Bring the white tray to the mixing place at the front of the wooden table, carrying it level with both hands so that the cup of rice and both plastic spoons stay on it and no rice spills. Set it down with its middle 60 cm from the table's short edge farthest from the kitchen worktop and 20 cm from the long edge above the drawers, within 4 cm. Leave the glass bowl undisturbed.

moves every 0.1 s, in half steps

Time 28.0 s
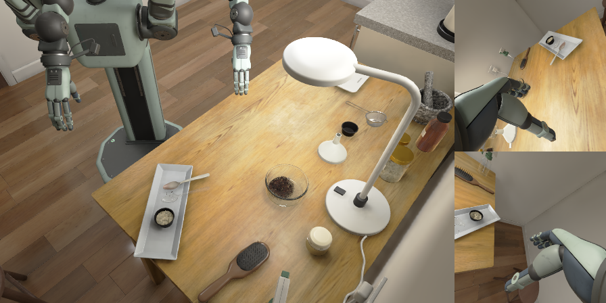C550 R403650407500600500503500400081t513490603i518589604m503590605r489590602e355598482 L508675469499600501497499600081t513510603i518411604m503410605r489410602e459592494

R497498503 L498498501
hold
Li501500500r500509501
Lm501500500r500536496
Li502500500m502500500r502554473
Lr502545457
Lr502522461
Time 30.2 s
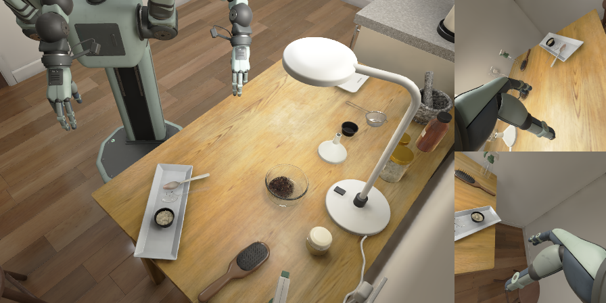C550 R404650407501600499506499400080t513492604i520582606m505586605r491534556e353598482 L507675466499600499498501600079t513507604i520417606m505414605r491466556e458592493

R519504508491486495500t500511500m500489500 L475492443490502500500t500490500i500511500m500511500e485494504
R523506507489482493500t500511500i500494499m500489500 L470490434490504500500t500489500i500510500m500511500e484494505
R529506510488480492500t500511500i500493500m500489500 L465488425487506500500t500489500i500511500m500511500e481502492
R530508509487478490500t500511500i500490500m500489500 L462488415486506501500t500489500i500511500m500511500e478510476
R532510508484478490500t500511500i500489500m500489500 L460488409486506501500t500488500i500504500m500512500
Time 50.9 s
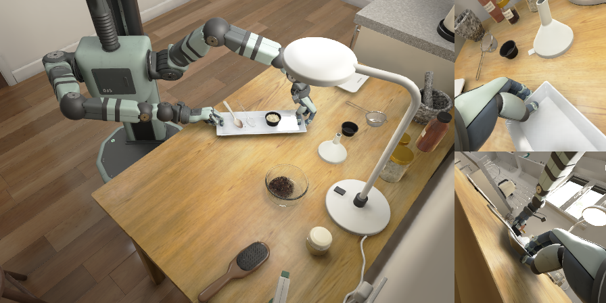C550 R493722469571570494570429495000t513534603i519544603m505546603r491537547e373693461 L566722468467593483406466500000t514461601i519449605m505451604r491464547e491650503

hold
hold
Rt505524488m499492497
Rt503516493i499497499m499495498 Lt500493497i499509497m500507497
R501494502t501504499i500499500m500499500 L494498502t500498499i500502499m500502499
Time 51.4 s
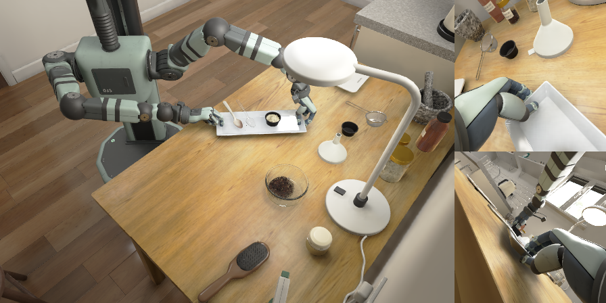C550 R493722469571571494570429495000t513533603i519544603m505546603r491537547e373693461 L566722468467593483406466500000t513461601i519449605m505451604r491464547e491650503

R501492502t500499500i500501500m500501500 L494496502t500501500i500499500m500499500
R500488503 L496494501
R497488503t500500499i500502500m500502500 L498494501t500502501
R496488501 L500492503t500502500i500500499m500500499
R493490501t500498499i500504500m501504500 L503492503t500505500i500497499m500498499
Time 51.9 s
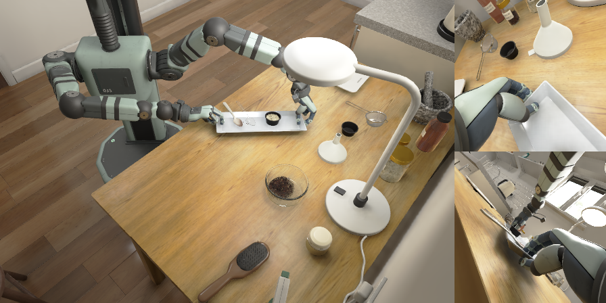C550 R493720469571571494570429495004t513530603i519546603m505547603r491537547e372691461 L566721467466593483406466500002t514462601i519447605m505448605r491464547e490649503

R488490502t500492500i501509501m501509501r500499503 L508492504t499514502i500492500m500492500r500501503
R483490501t500487501i501512502m500511502r500498505 L511492504t499520503i500488501m500487500r500501504
R482490500t500487501r500498505 L515488503i501492501m500487500r500501504
R480486501t500493501i500506501r500498505 L515482503t500510502i501496500m501492500r500501505
R481474502t500499500m500502500r500499504 L511474504t500505501i501500500m501499501r500501504
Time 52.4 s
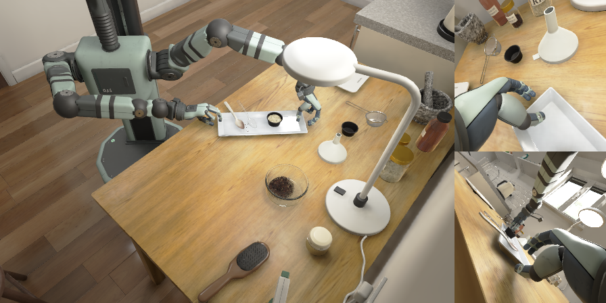C550 R489717469571570494570429494030t513516604i520559605m505559605r491534553e369689459 L570718468467593483406466500036t512483604i520436605m505433605r491466552e493651504

R480462504t500502500 L502462506m500503501r500501504
R477446506i500501500m500501500 L489446512i500501500
R470432511e475464497 L473432514
R463426517e467460498 L455424521
R457428520e464458501 L443426525
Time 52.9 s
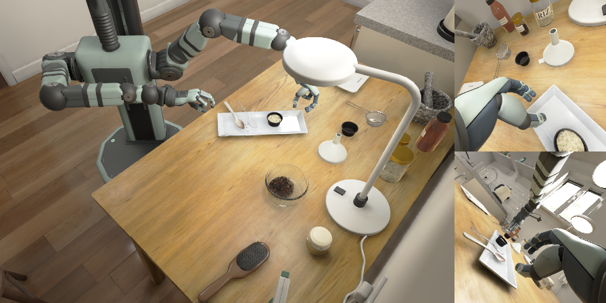C550 R482701471571571494570429494029t513518604i520560605m505560605r491534555e362680458 L564702471467593483406466500036t512485604i520437605m505436606r491466555e487645507

R458440518 L442440527
R467456517 L451458522
R482476510 L473478511
hold
hold
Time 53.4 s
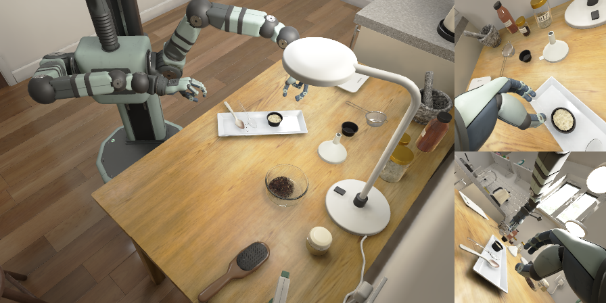C550 R476693474571571494570429494029t513518604i520560605m505560605r491534555e356673459 L556695474467593483406466500036t512485604i520437605m505436606r491466555e478638510

L498498501
hold
hold
L496496501
L496496501
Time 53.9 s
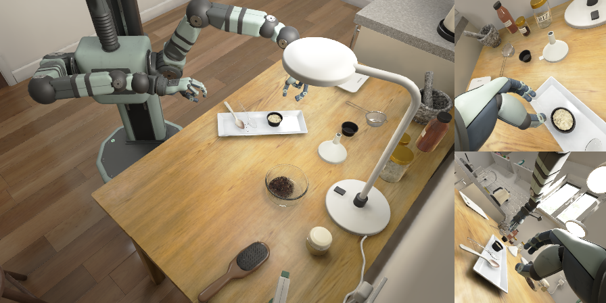C550 R477694474571571494570429495029t513518604i520560605m505560605r491534555e356673459 L556695474467593483406466500036t512485604i520437605m505436606r491466555e478638510

hold
hold
hold
hold
hold
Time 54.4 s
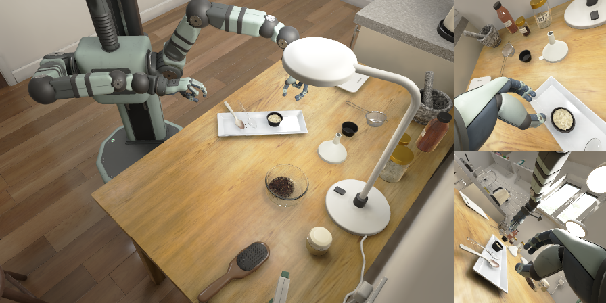C550 R477694474571571494570429495029t513518604i520560605m505560605r491534555e356673459 L555695474467593483406466500036t512485604i520437605m505436606r491466555e477637510

hold
hold
hold
hold
hold
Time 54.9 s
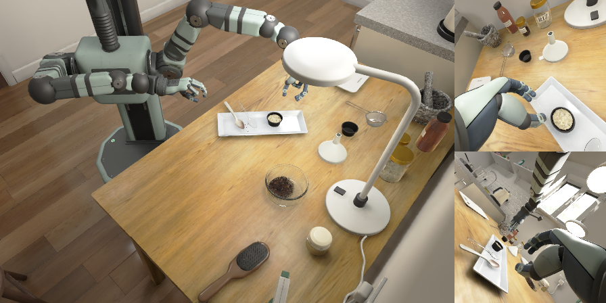C550 R477694474571571494570429495029t513518604i520560605m505560605r491534555e356673459 L555695474467593483406466500036t512485604i520437605m505436606r491466555e477637510

done
